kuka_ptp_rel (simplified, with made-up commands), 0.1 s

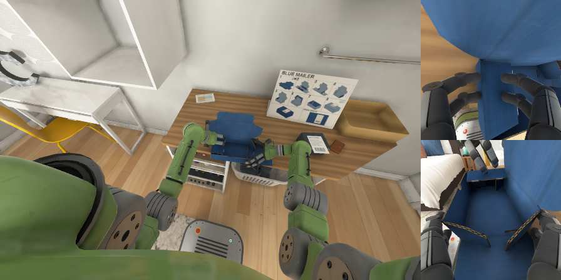R joints 14 15 42 20 101 -118 24, 559 -115 31, 0 91 -41, 100 -2 -3, 126, tips 18 -84 141, 18 84 140, -18 83 141, -18 -84 141. L joints -3 -31 76 56 41 -83 118, 571 75 63, 50 -28 -82, -4 -95 30, 30, tips 18 23 131, 18 -23 131, -18 -24 131, -18 27 130. Torso joints 704. Base. Camera 100 -32 726, 57 17 -80, 24 -97 -3

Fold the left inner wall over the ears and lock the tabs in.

R: PTP_REL {A1 -0.07, A2 0.22, A3 -0.22, A4 -0.07, A5 -0.09, A6 0.12, A7 -0.06}
R: GRIP(125.7)
L: PTP_REL {A1 -2.15, A2 0.02, A3 -1.09, A4 0.38, A5 -5.89, A6 2.69, A7 1.90}
L: GRIP(29.5)
L: SET_ring({ring_x 0.0, ring_y -1.3, ring_z 0.9})
